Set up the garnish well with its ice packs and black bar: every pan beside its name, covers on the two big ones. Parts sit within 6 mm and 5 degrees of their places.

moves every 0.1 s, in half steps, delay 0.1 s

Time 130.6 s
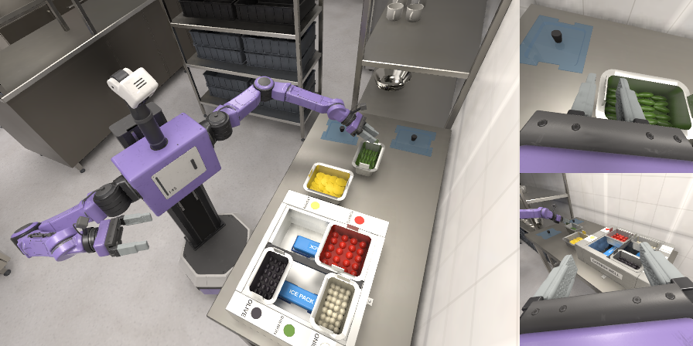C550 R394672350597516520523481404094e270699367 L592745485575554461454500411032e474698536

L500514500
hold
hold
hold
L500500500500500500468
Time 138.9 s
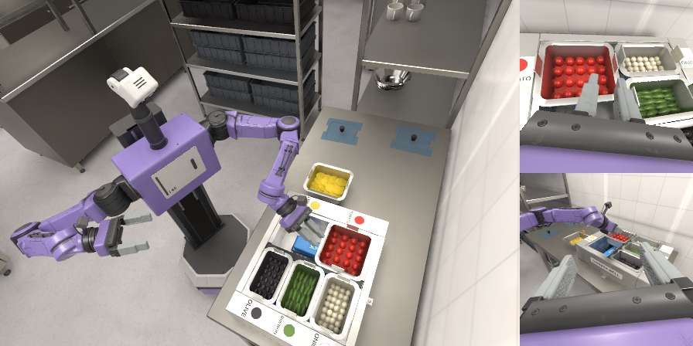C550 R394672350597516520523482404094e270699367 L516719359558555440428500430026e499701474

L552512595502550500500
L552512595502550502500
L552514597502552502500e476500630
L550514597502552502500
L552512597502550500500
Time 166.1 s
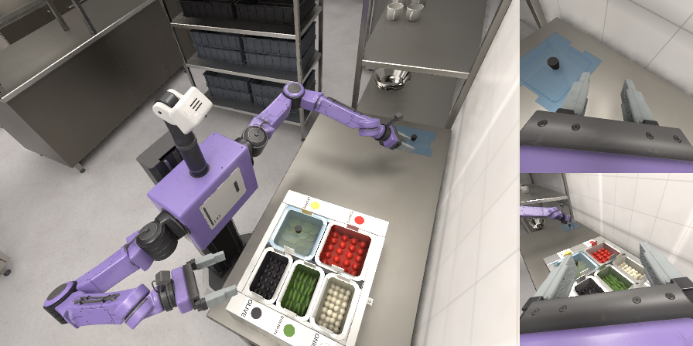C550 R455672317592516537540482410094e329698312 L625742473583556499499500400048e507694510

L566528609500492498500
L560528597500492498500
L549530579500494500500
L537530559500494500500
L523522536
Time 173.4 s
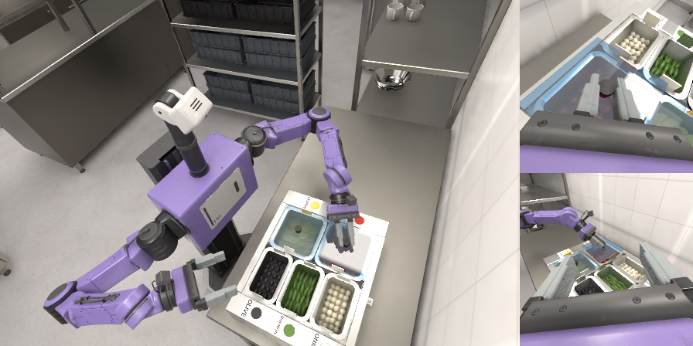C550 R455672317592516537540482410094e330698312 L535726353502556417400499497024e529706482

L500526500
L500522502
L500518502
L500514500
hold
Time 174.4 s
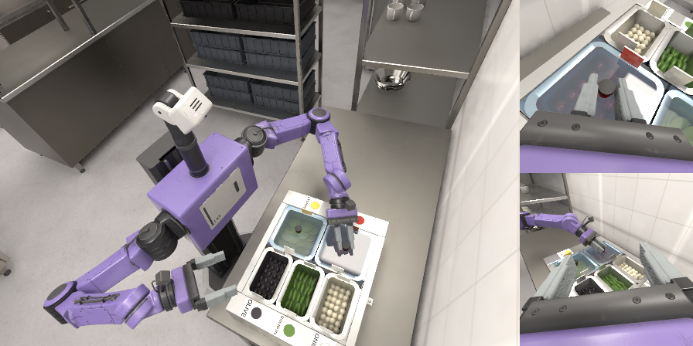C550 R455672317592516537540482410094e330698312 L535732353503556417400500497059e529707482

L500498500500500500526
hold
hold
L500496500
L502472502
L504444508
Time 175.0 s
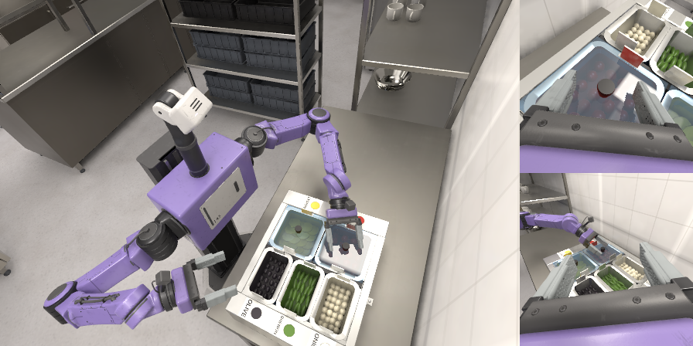C550 R455672317592516537540482410094e330698312 L535731353503556417400500497085e529707482

L516420526
L531412549
L549420573
L560432591
L566444599
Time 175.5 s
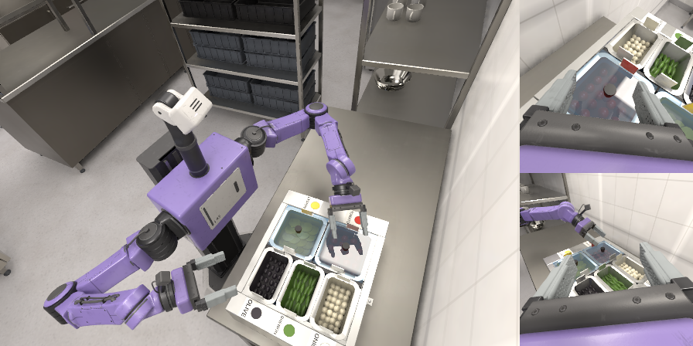C550 R455672317592516537540482410094e330698312 L541716361503556417400500496085e525700490

L566452601
L562456593
L555462583
L545470569
L537476555
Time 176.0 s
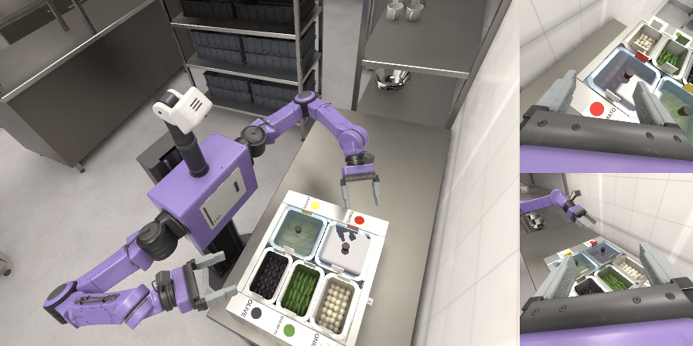C550 R455672317592516537540481410094e330698312 L553707381503555417400500497085e517696501

L523484536
hold
hold
hold
L502500500
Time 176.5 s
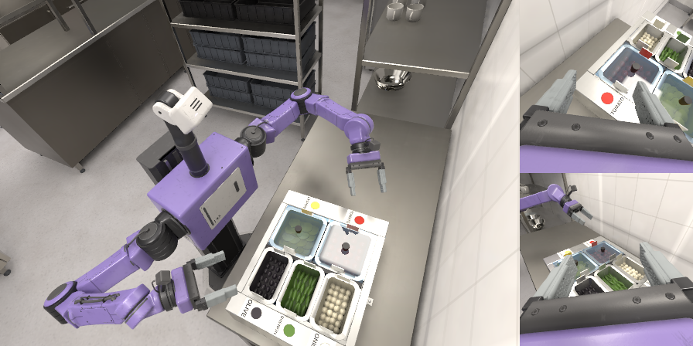C550 R455672317592516537540481410094e330698312 L557704386503555417400500497085e515695503

hold
hold
hold
hold
hold
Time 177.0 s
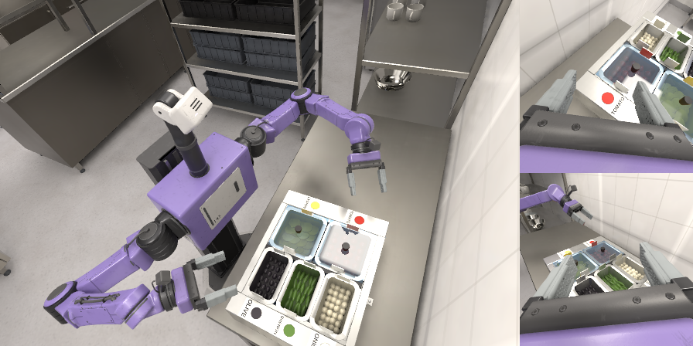C550 R455672317592516537540482410094e330698312 L557704386503556417400500497085e516695503

hold
hold
hold
hold
hold
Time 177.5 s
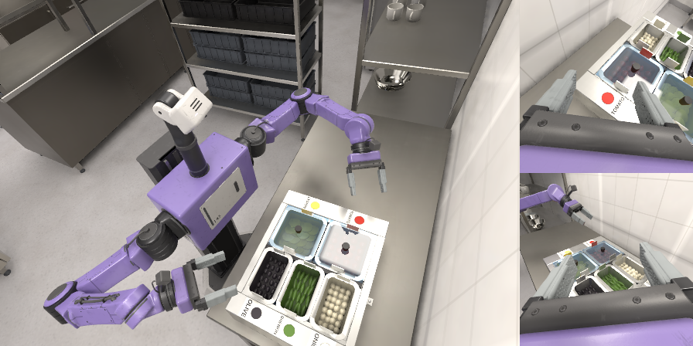C550 R455672317592516537540482410094e330698312 L557704386503556417400500497085e516695503

done
